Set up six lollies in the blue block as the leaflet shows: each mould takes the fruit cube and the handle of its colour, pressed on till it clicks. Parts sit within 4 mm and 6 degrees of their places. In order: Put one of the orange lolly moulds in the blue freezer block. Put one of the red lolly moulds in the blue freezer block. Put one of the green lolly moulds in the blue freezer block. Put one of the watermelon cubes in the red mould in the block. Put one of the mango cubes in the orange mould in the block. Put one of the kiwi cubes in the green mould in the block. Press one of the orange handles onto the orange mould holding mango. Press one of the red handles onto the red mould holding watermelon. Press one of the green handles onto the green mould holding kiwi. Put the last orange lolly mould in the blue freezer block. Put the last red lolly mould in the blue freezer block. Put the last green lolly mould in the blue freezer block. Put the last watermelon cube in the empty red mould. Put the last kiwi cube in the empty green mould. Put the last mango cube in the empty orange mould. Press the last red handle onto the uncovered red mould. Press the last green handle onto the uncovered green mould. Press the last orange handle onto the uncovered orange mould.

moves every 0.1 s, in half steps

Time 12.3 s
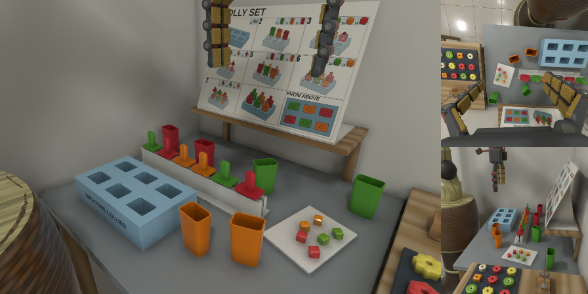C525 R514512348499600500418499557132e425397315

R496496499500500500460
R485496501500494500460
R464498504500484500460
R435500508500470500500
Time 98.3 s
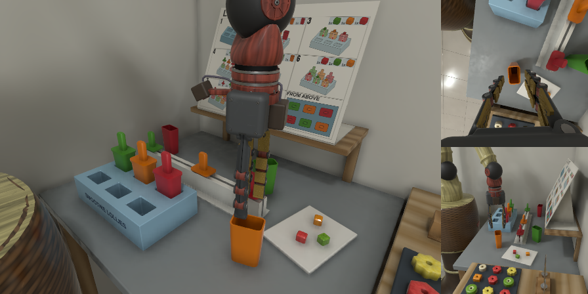C525 R511562344499600501537499593051e448411323

R505518493
R499504497
R496498499499500497500
hold
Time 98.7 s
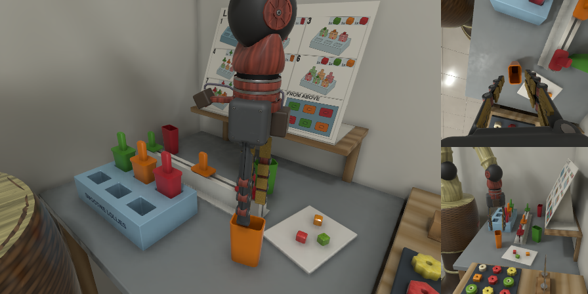C525 R512564344500600500536500593051e450412323

hold
R500512500
R499528502
R499540502
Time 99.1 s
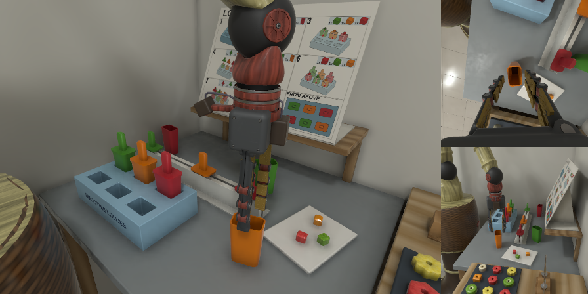C525 R512568344500600500536500593051e452414324

R500540500
R498532499
R498516499
R496506499
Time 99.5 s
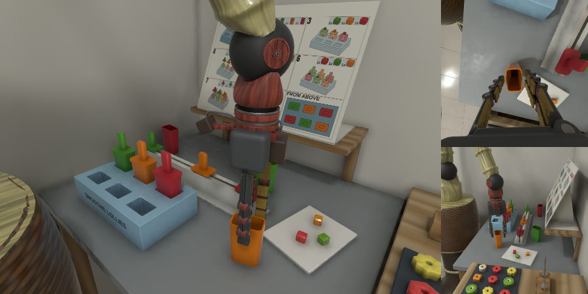C525 R512575344500600500536500593051e457417326

hold
hold
R497496501500500500483
hold
hold
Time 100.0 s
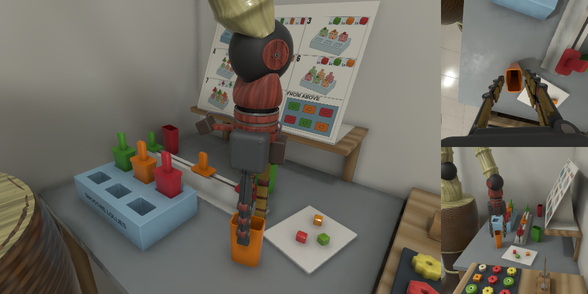C525 R512575344500600500536500593050e457418326

R496496499
hold
hold
hold
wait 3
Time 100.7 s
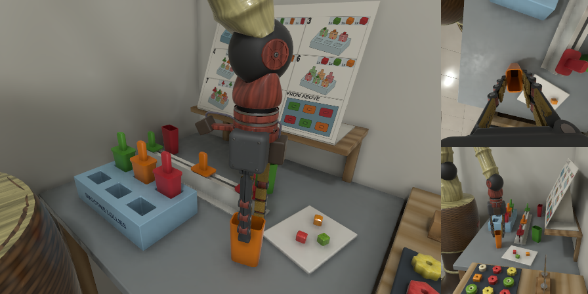C525 R512575344500600500536500593035e457418326

Re494504498
hold
hold
R494476500
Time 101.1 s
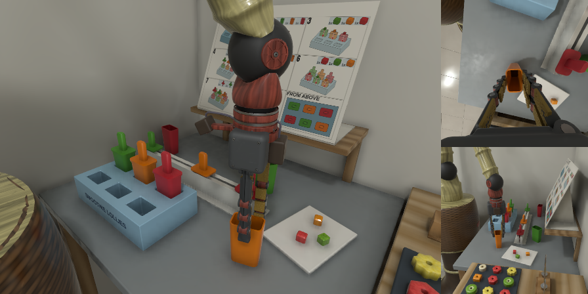C525 R512575344500600500536500593035e456418326

R486454503500502500500
R460438515501508498500
R429436525501514498500
R410444531500516500500
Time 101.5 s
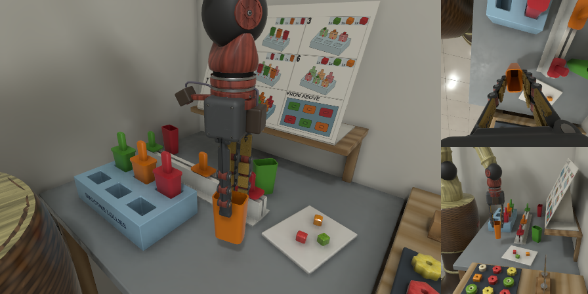C525 R502562348501600500543499590035e444410324

R403454533499516502500
R402464535499518502500
R402466536501518503500
R399470538501518503500
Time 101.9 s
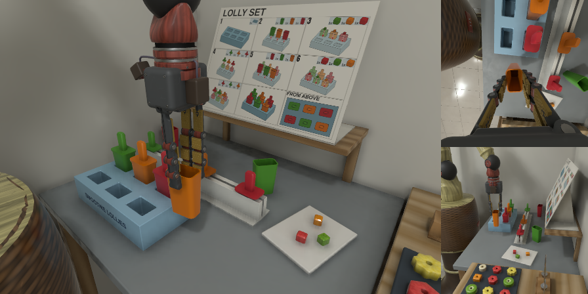C525 R481555356501600500554500584035e427404322

R399474538501518503500
R400486536501518503500
R409498533501514503500
R437512522501510503500
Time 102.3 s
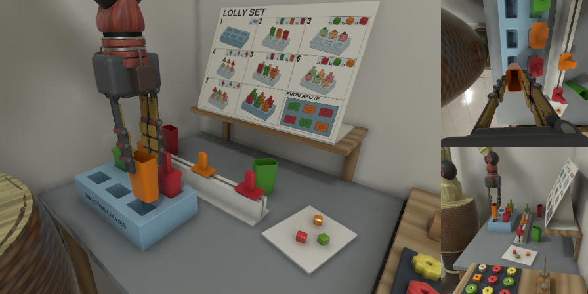C525 R462553363501600499563500578035e415401318

R469518510501506503500
R489514502
R498504499
hold
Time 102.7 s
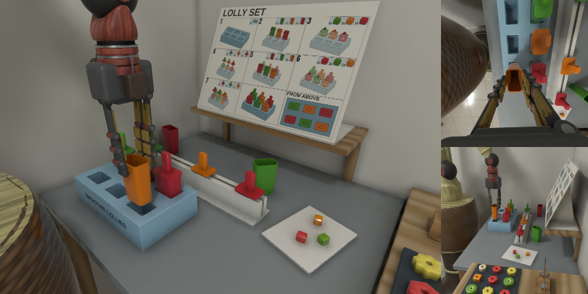C525 R459556364500600499564500576035e415402320

R499498496502500501500
R499498497
hold
hold
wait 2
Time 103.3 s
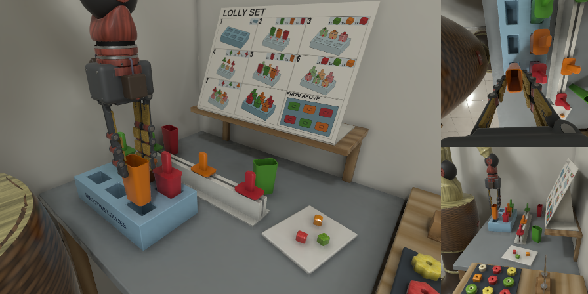C525 R459556364500600500564500576035e415402320

R501498496
hold
hold
hold
R503506497
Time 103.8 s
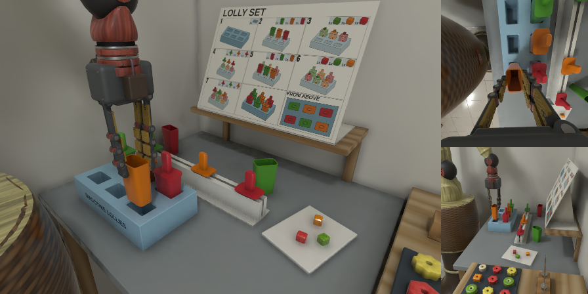C525 R459556364500600500564500576035e416402320

R504518495502502501500
R503534497
R501544498
R501546498
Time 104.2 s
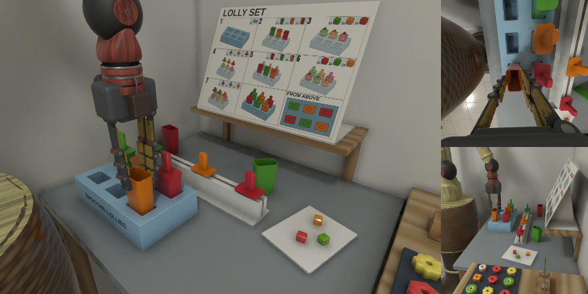C525 R460564364500600500565500576035e421405324

R499542497
R499528497
R499514497500500500511
hold
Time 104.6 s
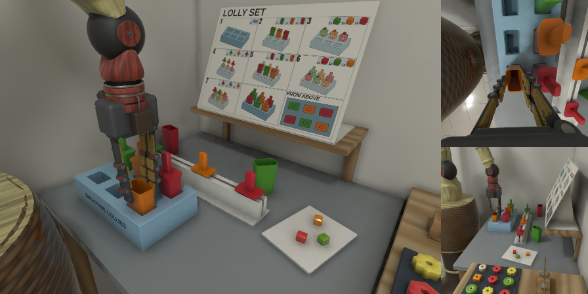C525 R460570364500600500565500576035e425408329

hold
hold
R499498497
hold
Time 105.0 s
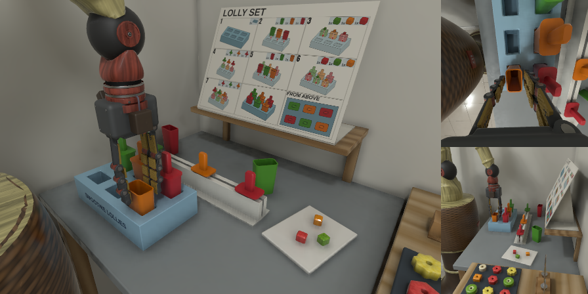C525 R460570364500600500565500576047e425408329

hold
hold
R501478498
R501452498501498498526
R501420498501486498500
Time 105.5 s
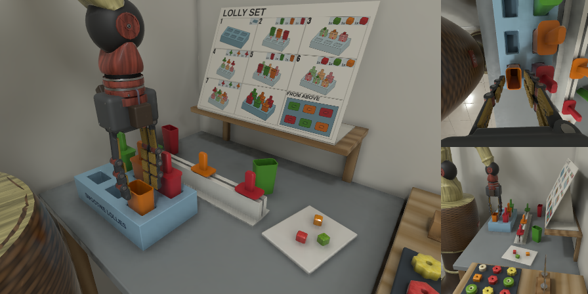C525 R460566364500600501565499576047e422406326

R497402501500474500500
R500408530499468502500
R499432561497464501500
R501464590497460501500
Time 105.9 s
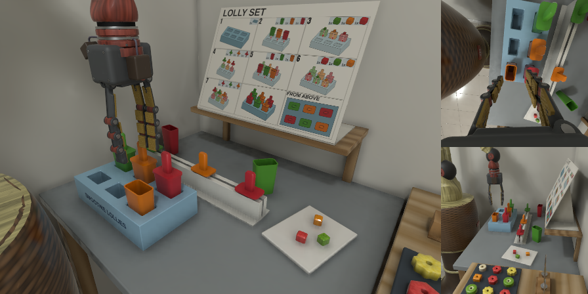C525 R460548370501600501547499588060e413400318

R501488603499460502500
R499502602501460503500
R498506597502460501500
R498508593502460501500
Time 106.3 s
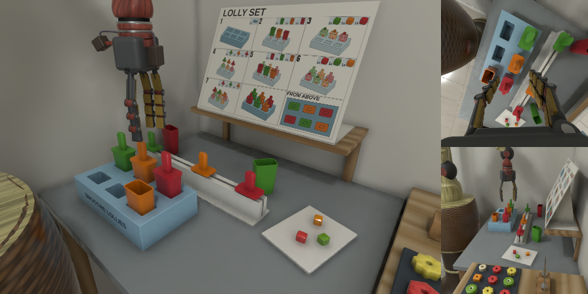C525 R460548392500600499519501598073e419402331

R498508593502460501500
R500510594502460501500
R499512596503462499500
R499512596503462499500
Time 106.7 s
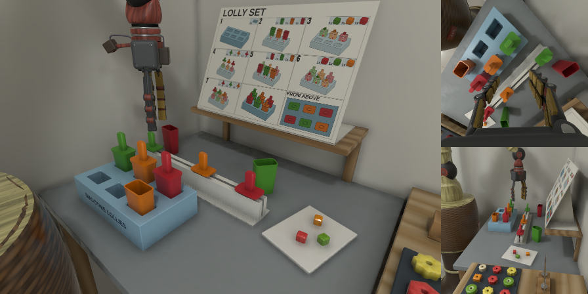C525 R459550412500600499490501600073e424407346

R499510596502460501500
R501510596502460501500
R500510598502460501500
R499514602502460501500
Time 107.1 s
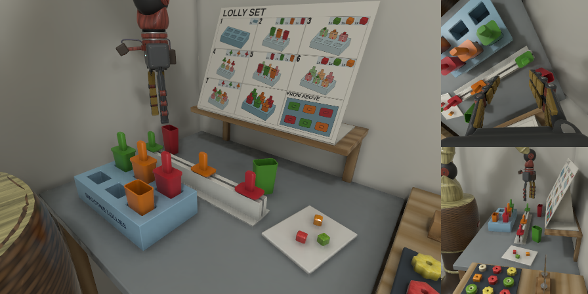C525 R459553433500600499462501592073e427414360

R498518604504462501500
R500528600503464499500
R499534589503468499500
R500536558502476501500
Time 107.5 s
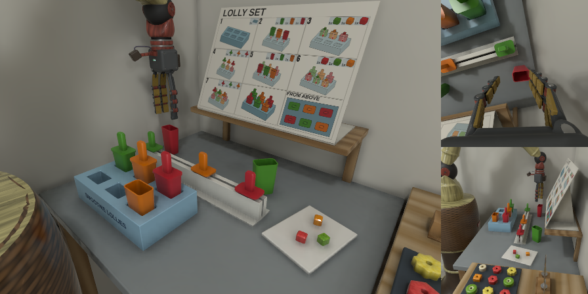C525 R459559454500600498439501579073e429425376

R500530528504486501500
R502514507504494499500
hold
R499496496
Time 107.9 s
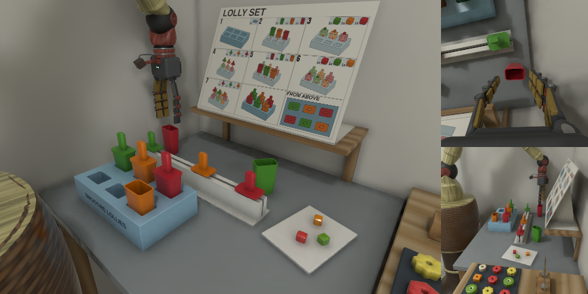C525 R459564459500600500433500575073e430429380

hold
hold
hold
R501510498
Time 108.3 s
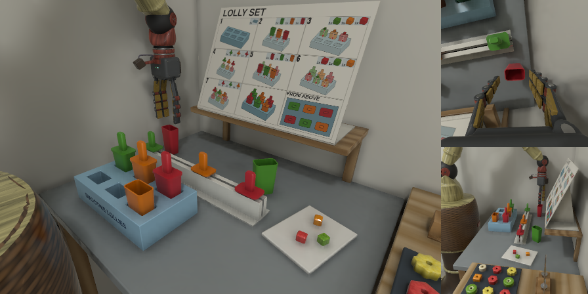C525 R459564459500600500434500575073e430429380

R500526500
R500540500
R501542498
R501532496
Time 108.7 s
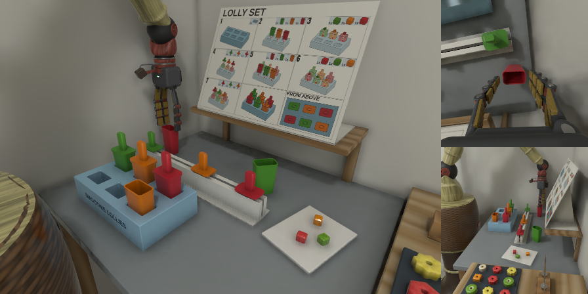C525 R459572459500600500434500575073e431433383

R501518496
hold
hold
R499496497500500500482
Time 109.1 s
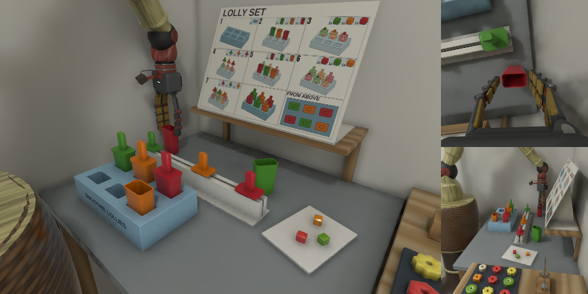C525 R459574459500600500434500575073e431434384

hold
hold
hold
hold
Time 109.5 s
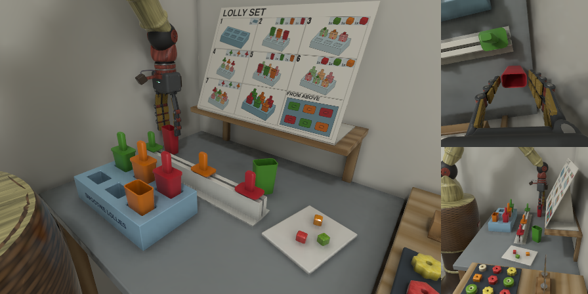C525 R459575459500600500434500575067e431435384

hold
hold
hold
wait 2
R501474496
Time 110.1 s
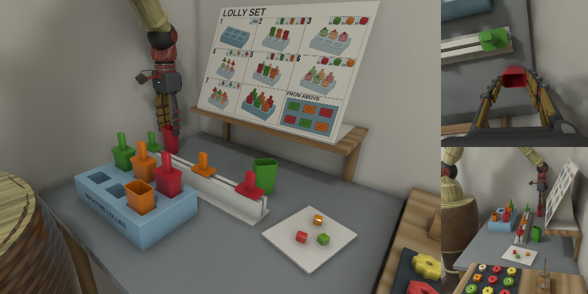C525 R459574459500600500434500575056e431435384

R501448496
R498414493500498500500
R496396488
R492386482500496500500
